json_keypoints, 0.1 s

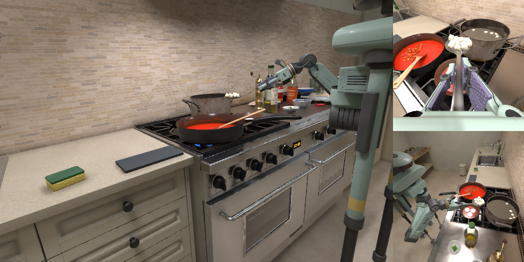R 669 -7 1112, 59 65 -48, 73 -68 -3, 13. Base. Camera -186 856 1224, 85 -45 -27, -49 -87 -6
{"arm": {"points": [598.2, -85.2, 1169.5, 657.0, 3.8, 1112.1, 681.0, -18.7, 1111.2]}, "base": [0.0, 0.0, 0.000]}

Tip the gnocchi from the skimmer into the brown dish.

{"arm": {"points": [571.5, -91.4, 1146.1, 627.5, -0.9, 1089.8, 642.5, -13.8, 1087.5]}}
